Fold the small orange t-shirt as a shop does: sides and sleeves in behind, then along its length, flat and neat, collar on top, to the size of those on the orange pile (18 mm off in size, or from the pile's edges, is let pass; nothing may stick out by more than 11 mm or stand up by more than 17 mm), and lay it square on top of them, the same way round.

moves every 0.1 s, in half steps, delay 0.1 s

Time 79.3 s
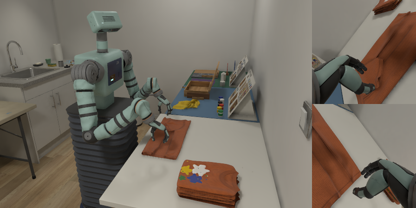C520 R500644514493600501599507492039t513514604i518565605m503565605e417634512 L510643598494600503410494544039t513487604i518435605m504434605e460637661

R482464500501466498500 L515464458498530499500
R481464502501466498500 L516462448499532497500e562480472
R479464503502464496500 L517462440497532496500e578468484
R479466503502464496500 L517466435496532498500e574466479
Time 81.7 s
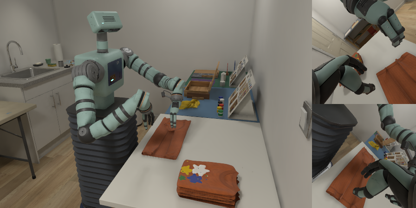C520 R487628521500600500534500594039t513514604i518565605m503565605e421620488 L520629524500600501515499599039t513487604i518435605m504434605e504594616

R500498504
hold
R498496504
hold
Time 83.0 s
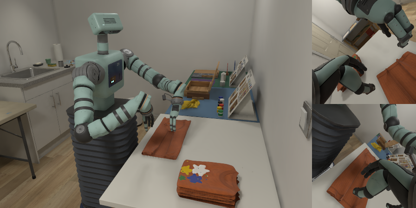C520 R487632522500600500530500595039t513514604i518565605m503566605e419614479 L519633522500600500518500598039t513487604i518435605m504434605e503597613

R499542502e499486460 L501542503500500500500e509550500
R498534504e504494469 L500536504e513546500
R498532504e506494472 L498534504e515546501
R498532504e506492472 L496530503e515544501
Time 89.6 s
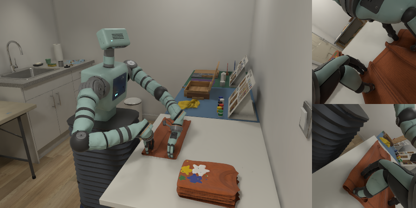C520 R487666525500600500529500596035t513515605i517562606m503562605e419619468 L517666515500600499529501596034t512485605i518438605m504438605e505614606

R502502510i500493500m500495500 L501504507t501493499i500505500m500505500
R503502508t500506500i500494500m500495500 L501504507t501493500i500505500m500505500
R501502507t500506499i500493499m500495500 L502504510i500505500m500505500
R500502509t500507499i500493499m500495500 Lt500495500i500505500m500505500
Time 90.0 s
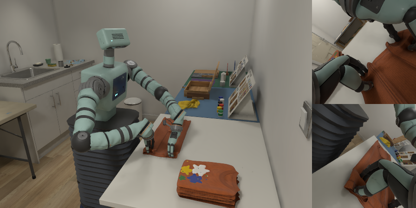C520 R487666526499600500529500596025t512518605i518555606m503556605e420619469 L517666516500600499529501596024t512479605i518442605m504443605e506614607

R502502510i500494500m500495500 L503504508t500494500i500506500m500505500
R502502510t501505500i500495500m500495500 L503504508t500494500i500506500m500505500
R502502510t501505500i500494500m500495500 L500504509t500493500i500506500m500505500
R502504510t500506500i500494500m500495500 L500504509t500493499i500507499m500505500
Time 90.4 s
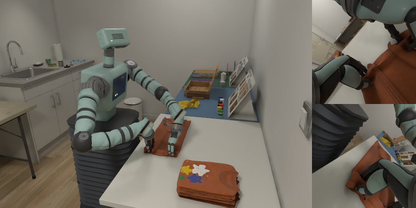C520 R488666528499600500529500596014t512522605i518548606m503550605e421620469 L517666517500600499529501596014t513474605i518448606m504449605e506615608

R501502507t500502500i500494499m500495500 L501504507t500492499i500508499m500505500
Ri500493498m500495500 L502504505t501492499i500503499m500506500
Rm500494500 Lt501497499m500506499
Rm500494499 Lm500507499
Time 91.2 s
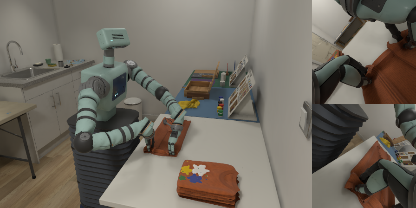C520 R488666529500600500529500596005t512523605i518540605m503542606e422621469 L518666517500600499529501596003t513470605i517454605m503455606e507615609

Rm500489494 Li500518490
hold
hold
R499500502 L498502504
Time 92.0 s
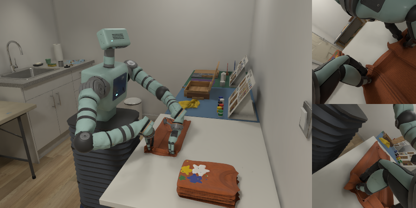C520 R488664529499600500529500596003t512525605i518539604m505542606e422619469 L518664518500600500529500596001t513469605i518455605m505455606e508615610

R499458511 L500458509
R501456512 L501454512
R502452514 L503450517
R505450518 L504448520
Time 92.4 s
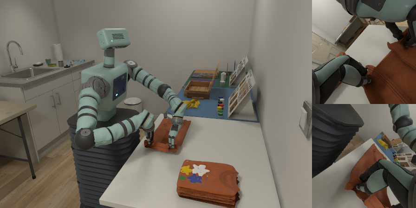C520 R488655531500600500529500596003t512525605i518539604m505542606e425615467 L518656519500600501529500596001t513469605i518455605m505455606e511611612

R507448523 L504448524
R507448528 L507450528
R507452532 L508452530
R507456532 L507454532
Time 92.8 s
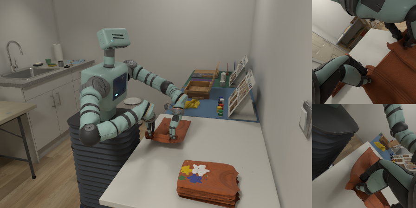C520 R490644535500600500529500596003t512525605i518539604m505542606e431609466 L520645524500600500529500596001t513469605i518455605m505455606e516607617

R507460532 L507460532
R507466532 L508464530
R508470530e535500510 L508468530
R507474528 L507474528
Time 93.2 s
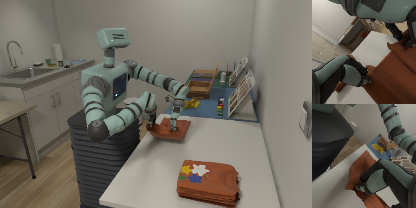C520 R492636542499600500529500596003t512525605i518539604m505542606e440606467 L522636530500600500529500596001t513469605i518455605m505455606e520603623

R506478525 L506478525
R504480524 L504480524
R501488516 L502486514
R499494506501500498500 L499494506
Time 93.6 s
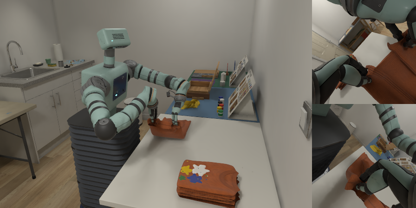C520 R493631547499600500529500596003t512525605i518539604m505542606e446605469 L523632536500600500529500596001t513469605i518455605m505455606e522601628

hold
hold
L499498502
hold
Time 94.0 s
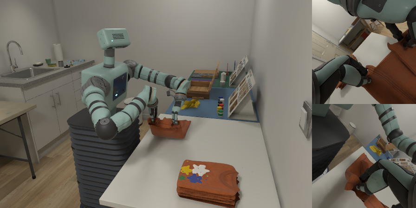C520 R494631548500600500529500596003t512525605i518539604m505542606e446605469 L523631536500600501529500596001t513469605i518455605m505455606e522601628

hold
hold
R501490512 L501490512
R505484522 L505482522
R507482528 L505480527
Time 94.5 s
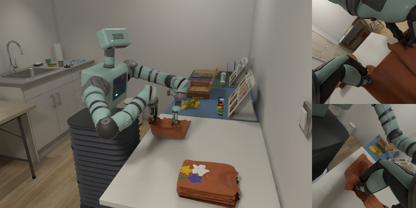C520 R494630548500600501529499596003t512525605i518539604m505542606e447605469 L524631537500600501529500596001t513469605i518455605m505455606e523601629

R507480528 L506480529
R506480529 L506480529
R506482529 L506482529
R507484532 L508482530
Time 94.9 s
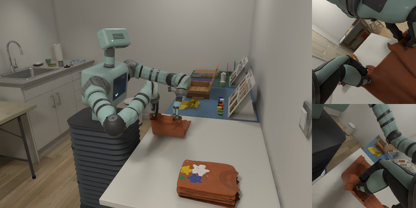C520 R496626555500600500529500596003t512525605i518539604m505542606e454603472 L525627543500600500529500596001t513469605i518455605m505455606e524599634

R508484535498500499500 L509484533
R509486537 L509486537498500499500
R510488540 L510488540
R511490543497500501500e542500533 L513490544
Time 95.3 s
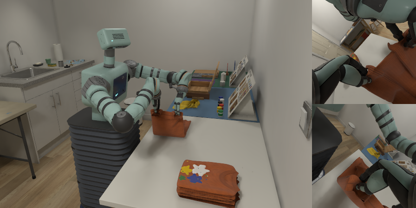C520 R498624562500600499529501596003t512525605i518539604m505542606e462601477 L528624551500600500529500596001t513469605i518455605m505455606e526598641

R512490545 L514490546497502501500
R512492550497500501500 L512490550
R514494551 L513492552497500501500
R513494552497500501500 L513494552497500501500
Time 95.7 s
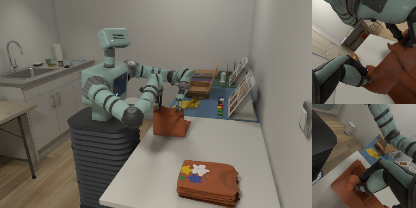C520 R501623572499600497529503596003t512525605i518539604m505542606e472600485 L531622561500600498529502596001t513469605i518455605m505455606e526598650

R513498552496500500500 L515500553497500501500
R515504553 L517504554497500501500
R514508555498500499500e534510551 L515508553496500503500
R513510552497500501500e530510554 L513510552496500503500
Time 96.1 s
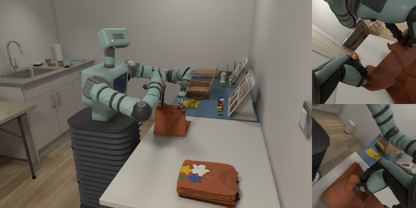C520 R505623584498600495529506596003t512525605i518539604m505542606e481598495 L534623573499600495529505596001t513469605i518455605m505455606e525600662

R514514551497500501500 L516514551497500501500
R514516551496500498500 L515516549497500501500
R511522547496500498500 L513520548497500501500
R511524543497500501500 L512522545497500501500
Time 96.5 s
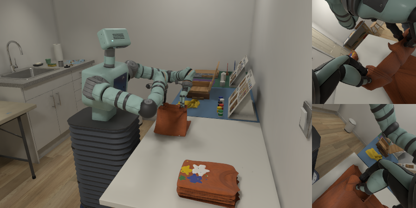C520 R508627596498600491529509595003t512525605i518539604m505541606e487599507 L538627584498600492529508595001t513469605i518455605m505455606e521603672

R510524540 L512526541497500501500
R509526537498500499500 L509528537497500501500
R509528533496500498500 L507528532497500501500
R506528529497500501500 L506526529497500501500
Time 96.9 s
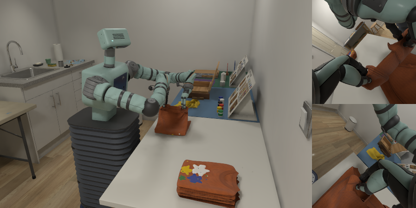C520 R510633604497599490529511595003t512525605i518539604m505541606e490602516 L540633592497599490529511595001t513469605i518455605m505455606e517607680

R505528527497500501500 L507528528
R505528522 L507528523497500501500
R504526520498500499500 L504528520
R503524517497500501500 L503526517497500501500
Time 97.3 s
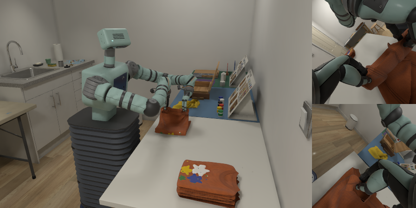C520 R512641611496599487528514595003t512525605i518539604m505541606e491605523 L543640599496599487529513595001t513469605i518455605m505455606e513611684

R502526514497500501500e496520522 L502524514
R501526512498500499500e495520520 L501524512498500499500
R499524511498500499500e496516518 L502524510496500500500
R500522509497500501500e497512516 L500524509
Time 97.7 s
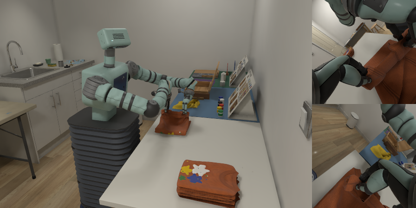C520 R513647614495599485528516595003t512525605i518539604m505541606e490608528 L544647603496599485529515595001t513469605i518455605m505455606e510614686

R501520507497500501500e498512514 L500522509
R498512504 L500512504498500499500
hold
hold
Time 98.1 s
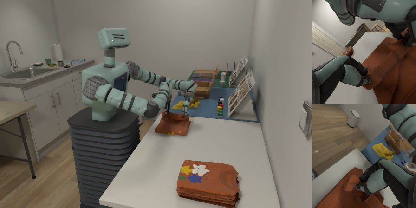C520 R514651615495598483528518594003t512525605i518539604m505541606e489611531 L544651604495598483529517594001t513469605i518455605m505455606e508618687

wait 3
R497498496 L497496496
hold
R497496496 L497496496
hold
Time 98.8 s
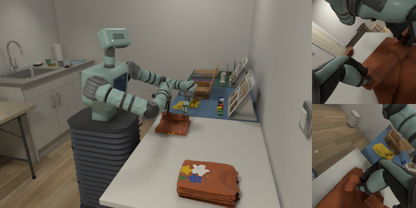C520 R514651615495598483528517594003t512525605i518539604m505541606e489611531 L544651604496598483529517594001t513469605i518455605m505455606e508618687

hold
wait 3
R497500496 L496500498502500501500
R495506496501500498500 L495506496
R495508496503500499500 L495508496503500499500
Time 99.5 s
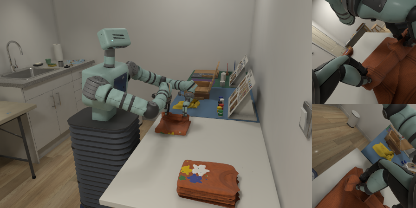C520 R514652615495598483528518594003t512525605i518539604m505541606e489611530 L544651604495599484529517594001t513469605i518455605m505455606e508618687

R496508494504500500500 L495510496504500497500
R496510494505500498500 L494512493505500498500
R495512496 L494512493
R495512496504500497500 L495512496504498500500
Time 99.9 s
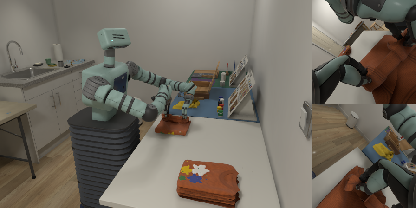C520 R513655614496599487529514595003t512525605i518539604m505541606e488614528 L543655602496599487529514595001t513469605i518455605m505455606e508619686

R496512494504500497500 L495512496
R498508495503500499500 L495508496503500499500
R497506496503500499500 L497506496503500499500
L497502496503500499500
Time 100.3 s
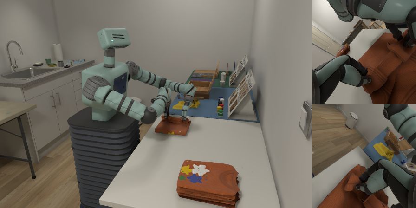C520 R513658613497599489529512595003t512525605i518539604m505541606e486617527 L543658602496599489528511595001t513469605i518455605m505455606e508620685

hold
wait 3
Rt504531487i498484491m499491494 Lt503470485i499517492m499509494
Rt503517494i500498498m499502498 Lt501486494i499504498m499499498
Rt501497499i501520502m499518501 Lt500509499i501487500m499486499
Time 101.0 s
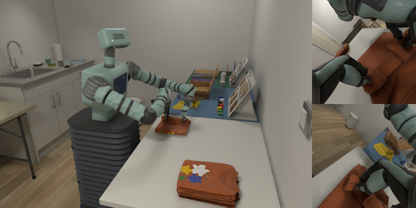C520 R513658613497599489529511595003t512525605i518539604m506541606e486617526 L543658602497599490528510595001t513469605i517455605m504455606e509620684

Rt501486500i500524501m498524500 Lt500521500i501482500m500483500
Rt501481500i499525499m498521499 Lt500523500i501479500m500485500
Rt500487500i499514499m499512499 Lt500515500i500487500m500488500
Rt500495500m499504500 Lt500505499i500495500m500494500
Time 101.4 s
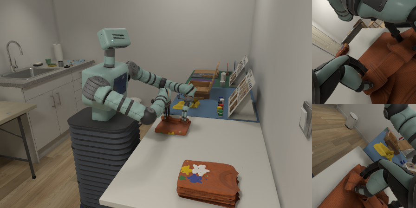C520 R513658613497599489529511595034t513516604i518562606m504563605e486617526 L543658602497599490528510595033t513484605i518438605m503438605e509620684

Ri500501500 Lt500501500
hold
hold
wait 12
R496498494505500498500 L495496496504500497500
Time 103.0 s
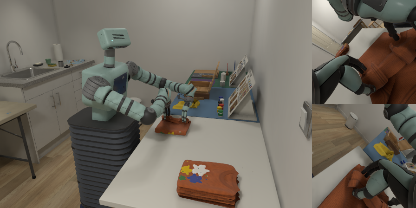C520 R513658613497599489529511595044t513511604i518568605m503568605e486617526 L543658602497599490528510595044t513489605i518432605m503433605e509620684

R496498489510500498500 L493496490508500497500
R496496489511500496500 L493496488511500496500
R496498489511500496500 L493498490511500496500
R495498491512500497500 L494498493511500496500
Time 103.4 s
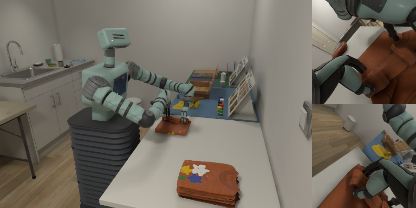C520 R513658612499600496529504596044t513511604i518568605m503568605e484620523 L542658600499600496529504596044t513489605i518432605m503433605e510619683

R496498494512500497500 L494498493511500496500
R498500495510500498500 L495498496511500496500
R499500497511500496500 L497498496511500496500
R498502499511500496500 L496500498511500496500
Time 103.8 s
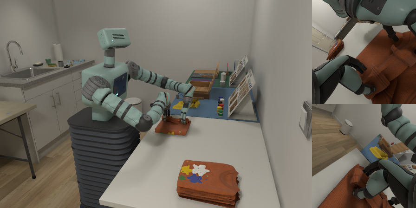C520 R513658611501600504529495596044t513511604i518568605m503568605e481624519 L542658599501600504528495596044t513489605i518432605m503433605e512617681

R497504496511500496500 L496504498511500496500
R497506496511500496500 L496504498511500496500
R499506497511500496500 L496506500511500496500
R498504499510500498500 L496504500508500497500
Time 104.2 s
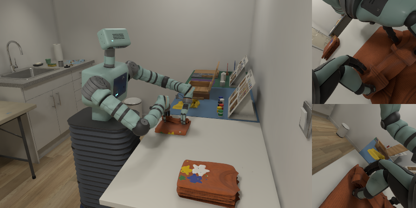C520 R513660611504599513529487595044t513511604i518568605m503568605e477628517 L541660600504599513528487595044t513489605i518432605m503433605e514615679

R497500501507500499500 L496500503507500499500
R500498504 L499498506
R500498509 L499496511
R500498513 L501496516
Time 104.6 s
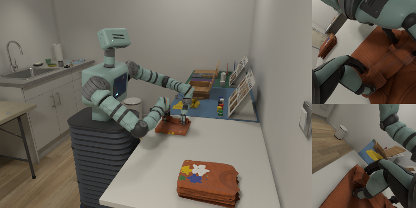C520 R513661612504598517529483594044t513511604i518568605m503568605e475630516 L541661601505599517528483594044t513489605i518432605m503433605e514614678

R501498516 L504498520
R504496520 L504498520
R504496520 L505496522
R504498520501500498500 L505496522
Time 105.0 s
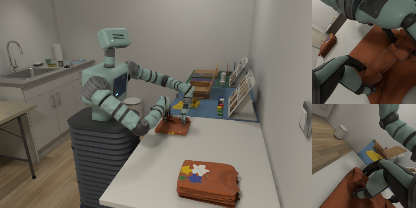C520 R515661616504599517528483594044t513511604i518568605m503568605e477630520 L543661605505599516528483594044t513489605i518432605m503433605e513614681

R503498521 L505498522
R502496519 L505498522501500498500
R503496517 L504496520
R503496517 L503496517
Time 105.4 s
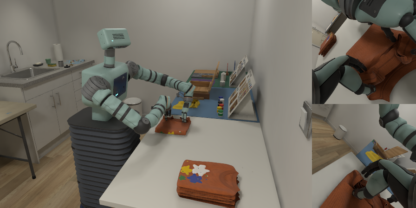C520 R516661620505598517528482594045t513511604i518568605m503568605e478629524 L544661610505598517528483594044t513489605i518432605m503433605e512613685

R503496517 L505498518
R503498517 L504498520
R504498515 L503496517
R501496516 L502496514
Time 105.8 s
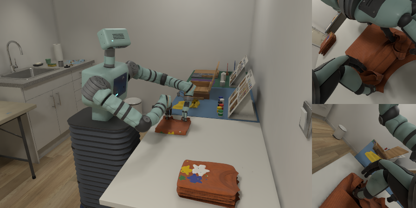C520 R517661624505598517528482594045t513511604i518568605m503568605e479629528 L546661615505598517528483594044t513489605i518432605m503433605e511612687

R502496514 L503498517
R502496514 L503498517
R502498514 L502498514
R502498514 L502498514
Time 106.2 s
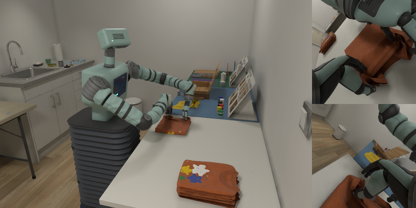C520 R518661628505598517528482594045t513511604i518568605m503568605e480628532 L547661619505598517528483594044t513489605i518432605m503433605e510611690

R502498514 L502496514
R502498514 L502496514
R501496512 L503496512
R501496512 L503498512
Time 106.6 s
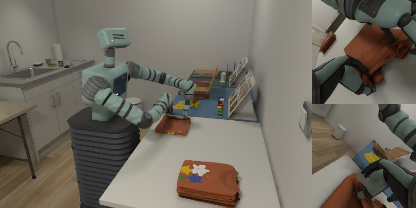C520 R519661631505598517528482594045t513511604i518568605m503568605e480627536 L548661622505598517528483594044t513489605i518432605m503433605e509611692

R503498512 L501498512
R503498512 L501496512
R501496512 L501496512
R499496506 L498498508
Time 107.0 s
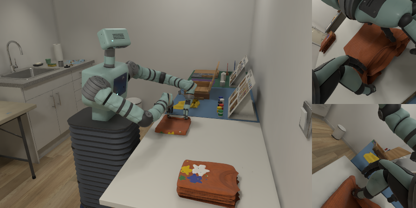C520 R520661634505598517528482594045t513511604i518568605m503568605e481627539 L549661624505598517528483594044t513489605i518432605m503433605e508610693

Re504492502
hold
L499496497
hold
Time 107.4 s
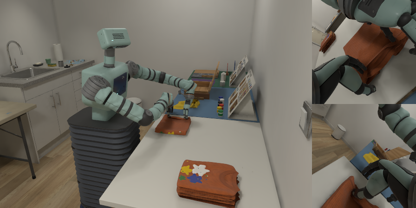C520 R520661635505598517528482594044t513511604i518568605m503568605e481625539 L549661626505598517528482594044t513489605i518432605m503433605e507610693

hold
hold
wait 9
R499498506 L499498506
R502498514497500501500e511484514 L500498513
